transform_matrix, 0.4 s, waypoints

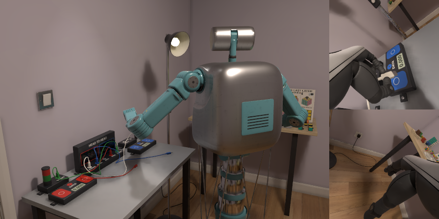R 367 -360 -12, 0 0 -100, 100 0 0, 96, tips 15 -12 123, 21 106 124, 4 106 125. L 454 377 112, 15 -1 -99, -85 51 -14, 4, tips 19 -33 107, 18 -60 109, 7 -44 63. Base. Camera -1035 806 657, 90 -37 -23, -38 -92 -1
right matrix: -0.001 1.000 0.000 0.367 1.000 0.001 -0.001 -0.360 -0.001 0.000 -1.000 -0.012; gripper: 0.096; thumb: 0.015 -0.012 0.123; index: 0.021 0.106 0.124; middle: 0.004 0.106 0.125
left matrix: -0.503 -0.851 0.154 0.454 -0.861 0.508 -0.007 0.377 -0.072 -0.136 -0.988 0.112; gripper: 0.004; thumb: 0.019 -0.033 0.107; index: 0.018 -0.060 0.109; middle: 0.007 -0.044 0.063
base: 0.000 0.000 0.000

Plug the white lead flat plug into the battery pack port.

right matrix: -0.001 1.000 -0.001 0.367 1.000 0.001 -0.001 -0.360 -0.001 -0.001 -1.000 -0.012
left matrix: -0.549 -0.775 0.311 0.536 -0.754 0.621 0.216 0.394 -0.361 -0.116 -0.925 0.120; gripper: 0.000; thumb: 0.021 -0.057 0.090; index: 0.024 -0.035 0.090
